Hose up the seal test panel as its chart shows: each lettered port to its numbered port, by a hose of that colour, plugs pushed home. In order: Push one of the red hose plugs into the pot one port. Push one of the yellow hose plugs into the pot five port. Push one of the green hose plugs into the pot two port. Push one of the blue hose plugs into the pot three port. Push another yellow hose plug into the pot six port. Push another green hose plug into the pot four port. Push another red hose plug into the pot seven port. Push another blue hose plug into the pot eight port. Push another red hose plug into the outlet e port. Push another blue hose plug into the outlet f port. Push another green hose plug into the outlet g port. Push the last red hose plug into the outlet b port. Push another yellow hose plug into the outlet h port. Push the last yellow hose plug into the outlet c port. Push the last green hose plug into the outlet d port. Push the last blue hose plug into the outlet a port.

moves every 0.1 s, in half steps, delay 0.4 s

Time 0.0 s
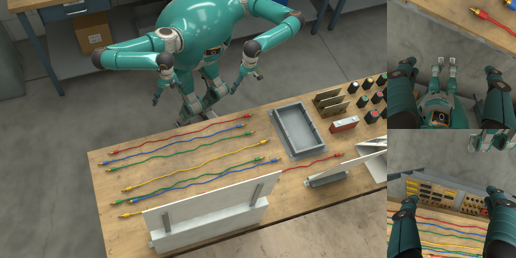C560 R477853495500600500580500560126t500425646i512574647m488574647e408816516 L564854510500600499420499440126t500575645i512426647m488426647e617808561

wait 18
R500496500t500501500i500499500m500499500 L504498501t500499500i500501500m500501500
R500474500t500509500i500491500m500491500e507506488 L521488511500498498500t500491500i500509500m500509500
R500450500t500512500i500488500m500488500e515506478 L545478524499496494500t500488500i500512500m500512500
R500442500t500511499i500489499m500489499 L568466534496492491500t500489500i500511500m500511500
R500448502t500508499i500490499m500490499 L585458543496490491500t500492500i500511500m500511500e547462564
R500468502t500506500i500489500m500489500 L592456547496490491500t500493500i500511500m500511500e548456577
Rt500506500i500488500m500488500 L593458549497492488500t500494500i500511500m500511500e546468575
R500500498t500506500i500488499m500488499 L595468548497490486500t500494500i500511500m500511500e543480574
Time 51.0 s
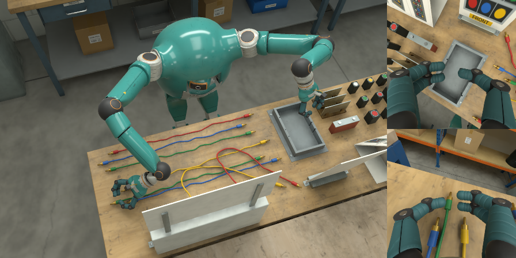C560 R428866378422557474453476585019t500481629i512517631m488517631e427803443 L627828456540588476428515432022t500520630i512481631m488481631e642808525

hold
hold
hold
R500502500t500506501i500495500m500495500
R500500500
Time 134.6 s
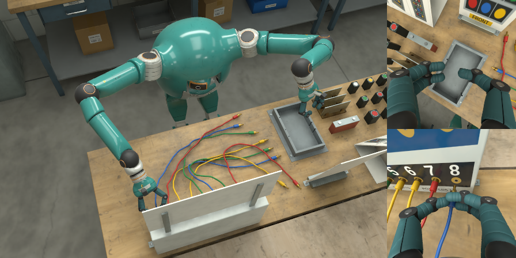C560 R470856361544559432412513454001t500488631i512499627m488513633e403802459 L627828456540588476428515432022t500520630i512481631m488481631e642808525

Rt500511493i500499499m500485491
Rt500513491i500497498m500483489
Rt500515490i500496497m500482488
Rt500516489i500495497m500480488
R501498496t500519486i500494495m500478485
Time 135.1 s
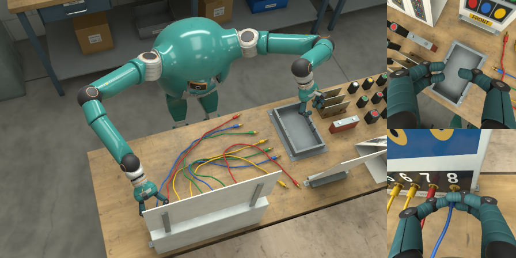C560 R471856357544558431412512454001t500488631i512499627m488513633e405803457 L627828456540588476428515432022t500520630i512481631m488481631e642808525

R503500489i500494495
R506500482t500520486m500477485
R509498479i500494496
R510498481
R512496481
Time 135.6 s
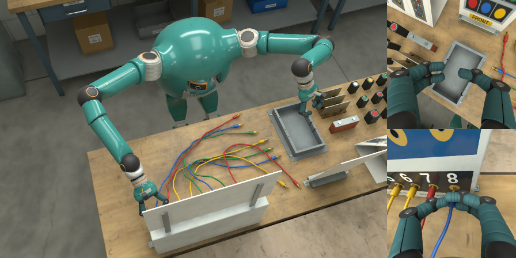C560 R471856357544558431412512454000t500489631i512497626m488513632e405803457 L627827456540588476428515432022t500520630i512481631m488481631e642808525

R511496479
R509496479
R510496481t500520484m500479488
R508496483
R507498486
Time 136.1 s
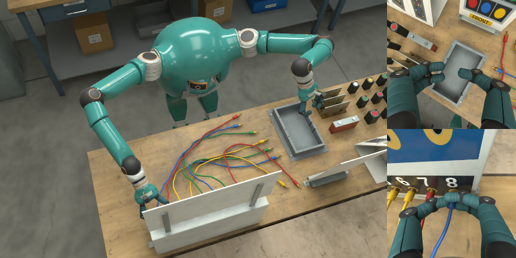C560 R472857354544558432412512454000t500489631i512497626m488513632e408803454 L627827457540588476428514432022t500520630i512481631m488481631e642808525

R505496488498500499500
Rt500519487
hold
hold
hold
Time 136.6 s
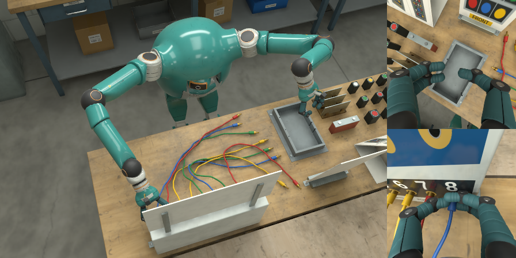C560 R473857352544558431412512454000t500490630i512496626m488514632e409803453 L627827457540588476428514432022t500520630i512481631m488481631e642808525

R505496495t500510494i500497498m500488495
R502496500t500499500i500499500m500499500
R502496501t500498500i500501500m500501500
Rt500497500i500503500m500503500
Rt500496500i500505500m500504500
R501498504t500492501i500513502m500507499
R495492520t500495500i500516503m500506498
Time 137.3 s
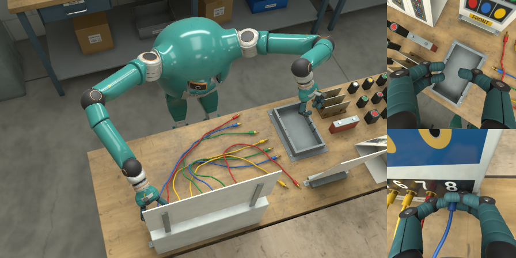C560 R472857352544558431412512454000t500489630i512497626m488514633e409803453 L627828456540588476428515432022t500520630i512481631m488481631e642808525

R487482538i500514503m500503497e474484529
R479462547503504503500t500500499i500509502m500498498
R474444552506510509500i500505502m500496500
R469440566509514512500m500496500
R468442578510516514500
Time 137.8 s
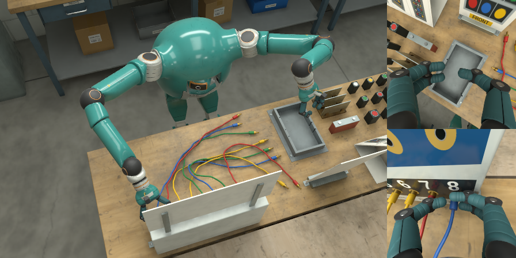C560 R473856354544557431412512454015t500482630i512507628m488521632e407803455 L627828456540588476428515432022t500520630i512481631m488481631e642808525

R469454590512516514500
R471462598512518516500
R472470602513518517500
R472472602513518517500
R472472602512518516500
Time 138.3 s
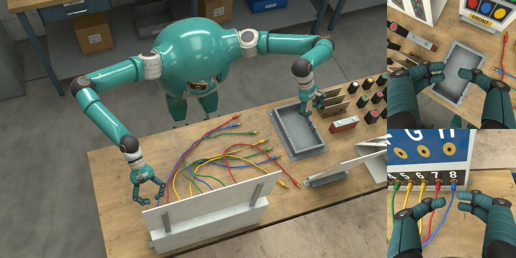C560 R465843370533564431408508463019t500482629i512517631m488518631e397800467 L627828456540588476428514432022t500520630i512481631m488481631e642808525

R472472602512518516500
R472472602513518517500
R474472601515518517500
R475474597514518515500
R475476591512516516500
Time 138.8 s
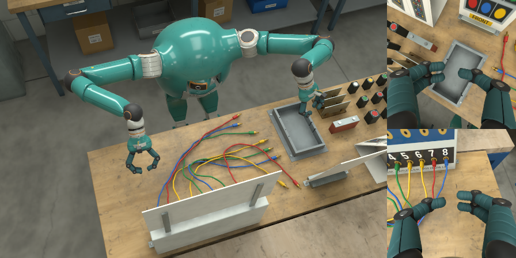C560 R457835397513574434402498479018t500482629i512517631m488517630e389803477 L627828456540588476428514432022t500520630i512481631m488481631e642808525

R481482571509512512500
R489488546508508508500
R495496522
R500498506502502501500
hold
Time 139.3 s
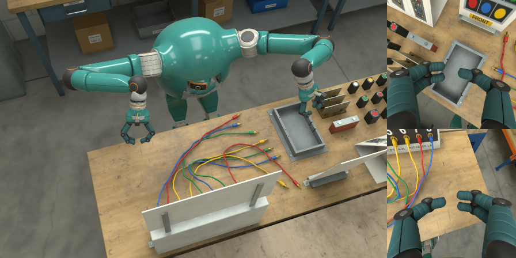C560 R449828424492580441401485493018t500482629i512517631m488517630e387804481 L627828456540588476428515432022t500520630i512481631m488481631e642808525

R500500500
hold
B500498500
B499495500
B499492500
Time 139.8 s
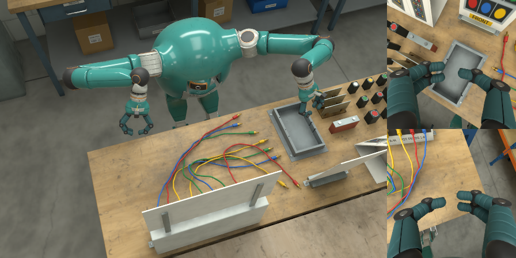C560 R448826430487582444402482497018t500482629i512517631m488517630e387803480 L627828456540588476428515432022t500520630i512481631m488481631e642808525

B500488500
B500484500
B499481500
B499478500
B499475501
B499472501
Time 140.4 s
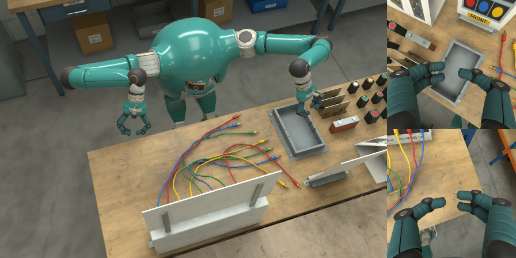C560 R445826429487582444402482497018t500482629i512517631m488517630e384803480 L624828456540588476428514432022t500520630i512481631m488481631e639808525

B499469500
B499467500
B499466500
B499464500
B499463500
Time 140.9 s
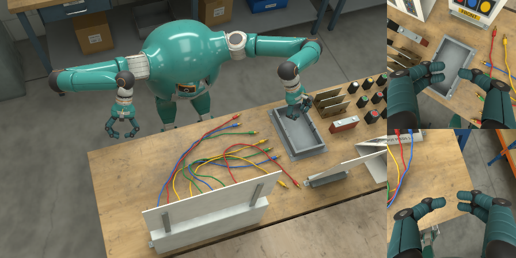C560 R433826426487582444402482497018t500482629i512517631m488517630e372803476 L612828453540588476428514432022t500520630i512481631m488481631e628808522

B499462501
B499461501
B499461500
B499461500
B499460500
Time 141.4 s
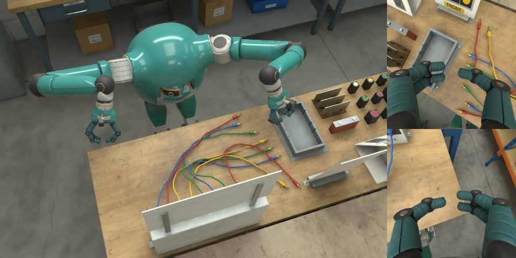C560 R415826420487582444402482497018t500482629i512517631m488517630e354803471 L594828447540588476428514432022t500520630i512481631m488481631e610808516

B499461501
B498463501
B498464500
B499466500
B499468500
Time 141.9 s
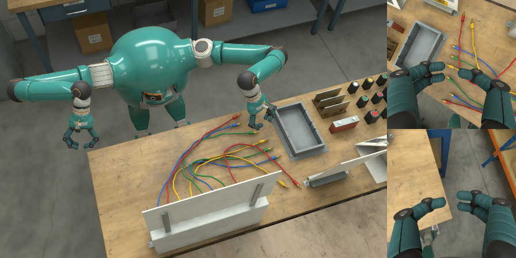C560 R395826414487582444402482497018t500482629i512517631m488517630e334803465 L574828442540588476428514432022t500520630i512481631m488481631e589808511

B499470500
B499472500
B499475501
B500477501
B500481500
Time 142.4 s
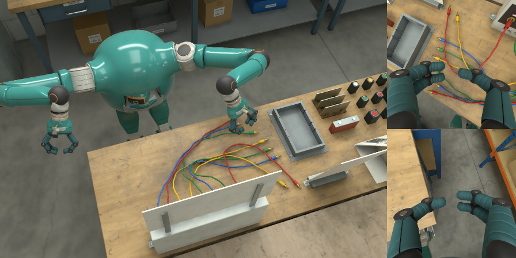C560 R377826409487582444402482496018t500482629i512517631m488517630e316803460 L556827437540588476428515432022t500520630i512481631m488481631e571808506

B500484500
B499488500
B499491500
B500495500
hold
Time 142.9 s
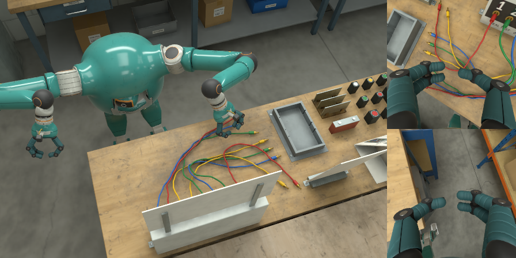C560 R364826405487582444402482496018t500482629i512517631m488517630e304803456 L543827433540588476428515432022t500520630i512481631m488481631e558808502

R502500500
hold
hold
hold
hold
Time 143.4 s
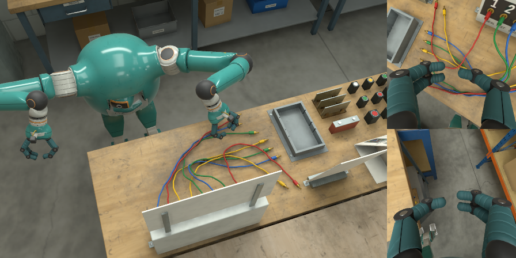C560 R360826404487582444402482496018t500482629i512517631m488517630e300803455 L539827432540588476428515432022t500520630i512481631m488481631e555808501

hold
L502508510500494498500
L505516519500486494500e503496514
L510528532501478489500e501484522
L515534542500470485500e503482528
